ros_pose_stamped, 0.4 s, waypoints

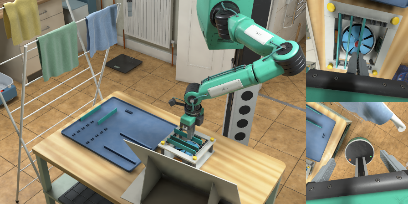R 500 -39 1297, 0 0 -100, 0 -100 0, 110. L 262 556 973, 0 0 -100, -64 -77 0, 3. Base. Camera 503 1781 2018, -5 -82 -58, -100 6 1
right_pose: {position: {x: 0.4998, y: -0.0388, z: 1.2966}, orientation: {x: 1.000, y: 0.000, z: -0.001, w: 0.001}}
right_gripper: {position: 0.1100}
left_pose: {position: {x: 0.2620, y: 0.5565, z: 0.9735}, orientation: {x: -0.940, y: 0.341, z: 0.000, w: 0.000}}
left_gripper: {position: 0.0029}
base: {forward: 0.0000, left: 0.0000, turn_left: 0.000}

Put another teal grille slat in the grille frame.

right_pose: {position: {x: 0.4994, y: -0.0387, z: 1.2971}, orientation: {x: 1.000, y: 0.000, z: -0.001, w: 0.000}}
left_pose: {position: {x: 0.2626, y: 0.5559, z: 0.9647}, orientation: {x: -0.941, y: 0.340, z: -0.002, w: 0.002}}
left_gripper: {position: 0.0000}
base: {forward: 0.0001, left: 0.0001, turn_left: 0.000}
